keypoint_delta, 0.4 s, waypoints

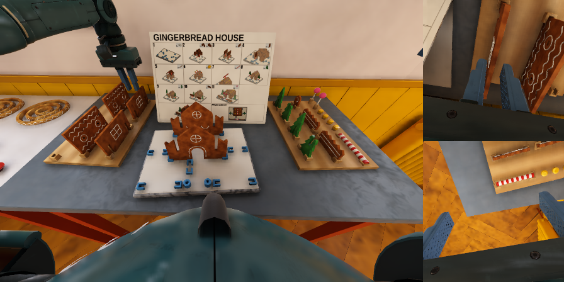R 397 70 237, -1 100 -1, 1 1 100, 110. L -290 239 500, 0 100 0, -100 0 6, 19. Base. Head 1 47. Camera 357, 0 73 69, 100 0 0

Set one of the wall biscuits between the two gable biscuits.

R500500500 L500538500508501500490501501 E500500
